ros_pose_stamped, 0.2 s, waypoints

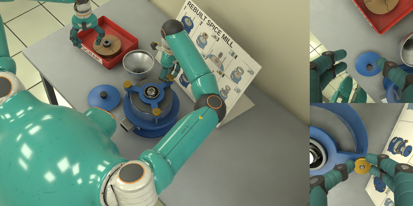R 515 -3 169, 0 0 -100, 100 5 0, 18, tips 0 -19 144, 12 14 146, -12 19 146. L 441 318 202, 0 1 -100, 66 -76 0, 49, tips 0 34 145, 12 -32 147, -12 -32 146. Base. Camera -293 -529 1382, 46 34 -82, 60 -80 1
right_pose: {position: {x: 0.5147, y: -0.0028, z: 0.1691}, orientation: {x: -0.690, y: -0.724, z: -0.001, w: 0.002}}
right_gripper: {position: 0.0181}
right_thumb: {thumb_x: 0.0000, thumb_y: -0.0187, thumb_z: 0.1443}
right_index: {index_x: 0.0115, index_y: 0.0141, index_z: 0.1456}
right_middle: {middle_x: -0.0115, middle_y: 0.0189, middle_z: 0.1461}
left_pose: {position: {x: 0.4407, y: 0.3183, z: 0.2025}, orientation: {x: -0.937, y: -0.350, z: -0.003, w: 0.002}}
left_gripper: {position: 0.0486}
left_thumb: {thumb_x: 0.0000, thumb_y: 0.0337, thumb_z: 0.1455}
left_index: {index_x: 0.0115, index_y: -0.0321, index_z: 0.1467}
left_middle: {middle_x: -0.0115, middle_y: -0.0319, middle_z: 0.1463}
base: {forward: 0.0000, left: 0.0000, turn_left: 0.000}

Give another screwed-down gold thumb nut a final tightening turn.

right_pose: {position: {x: 0.5148, y: -0.0043, z: 0.1696}, orientation: {x: -0.699, y: -0.715, z: -0.001, w: 0.002}}
right_gripper: {position: 0.0035}
right_thumb: {thumb_x: 0.0000, thumb_y: 0.0113, thumb_z: 0.1284}
right_index: {index_x: 0.0115, index_y: -0.0074, index_z: 0.1351}
right_middle: {middle_x: -0.0115, middle_y: -0.0069, middle_z: 0.1346}
left_pose: {position: {x: 0.4405, y: 0.3181, z: 0.2027}, orientation: {x: -0.937, y: -0.350, z: -0.003, w: 0.002}}
left_gripper: {position: 0.0492}
left_thumb: {thumb_x: 0.0000, thumb_y: 0.0338, thumb_z: 0.1454}
left_index: {index_x: 0.0115, index_y: -0.0321, index_z: 0.1462}
left_middle: {middle_x: -0.0115, middle_y: -0.0323, middle_z: 0.1463}
base: {forward: -0.0001, left: 0.0001, turn_left: 0.000}
